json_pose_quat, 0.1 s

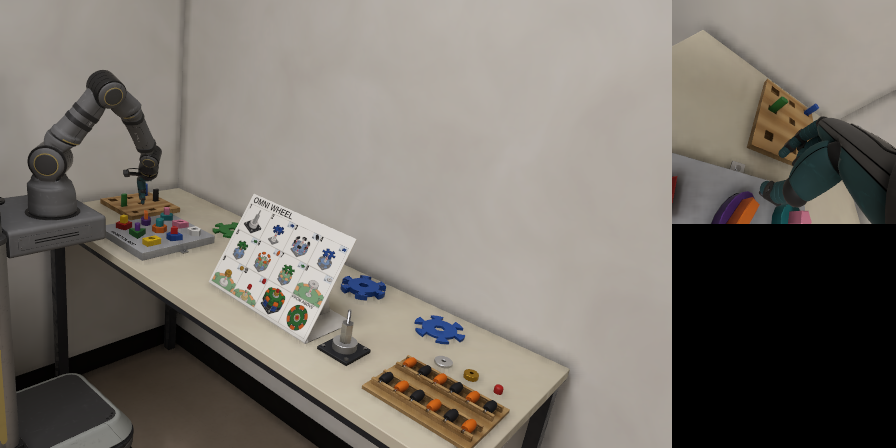R 419 101 906, 0 0 -100, 42 91 0, 21, tips 13 16 104, 13 63 105, 5 36 61. Base. Camera -680 -1651 1597, 74 58 -33, 65 -75 13
{"arm": {"position": [0.419, 0.101, 0.906], "rotation": [0.001, 0.214, 0.977, 0.001], "gripper": 0.021, "thumb": [0.013, 0.016, 0.104], "index": [0.013, 0.063, 0.105], "middle": [0.005, 0.036, 0.061]}, "base": [0.000, 0.000, 0.000]}

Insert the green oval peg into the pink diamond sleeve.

{"arm": {"position": [0.433, 0.177, 0.915], "rotation": [0.001, 0.119, 0.993, 0.001], "gripper": 0.022, "thumb": [0.013, 0.015, 0.104], "middle": [0.005, 0.036, 0.062]}}
